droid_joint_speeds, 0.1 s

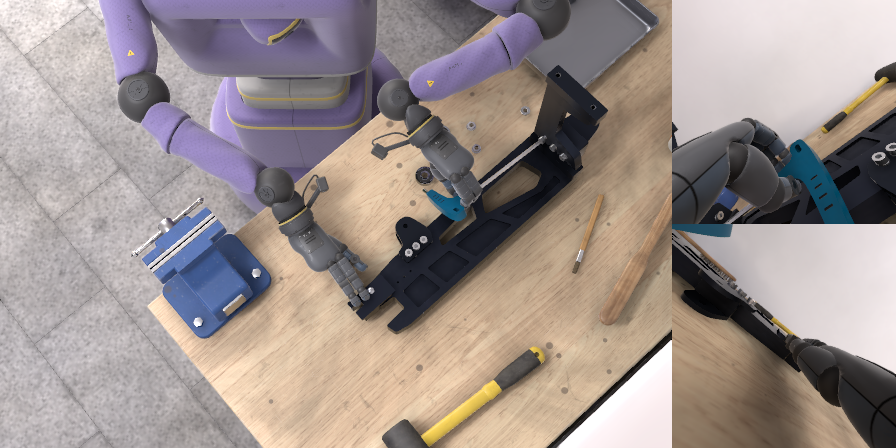R joints 92 -8 -92 54 -141 33 -126, 671 168 -13, 33 25 -91, 74 54 41, 26, tips 51 88 63, 26 130 84, 7 130 84. L joints 107 62 -99 126 22 -106 103, 559 386 91, 41 37 -83, -56 -61 -55, 11, tips 17 -25 105, 26 -52 106, 7 -52 106. Torso joints 242. Camera 1175 323 1672, -33 -9 -94, -4 100 -8

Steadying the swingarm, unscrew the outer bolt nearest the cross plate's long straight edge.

[0.03, 0.02, 0.01, 0.05, -0.01, 0.03, 0.02, 0.87, 0.000, 0.000, 0.000, 0.000, 0.000, 0.000, 0.000, 0.000, 0.000, 0.07, -0.19, -0.65, 0.03, -0.94, -0.40, 0.37, 1.00, 0.000, 0.000, 0.000, 0.000, 0.000, 0.000, 0.000, 0.000, 0.000, -0.010]
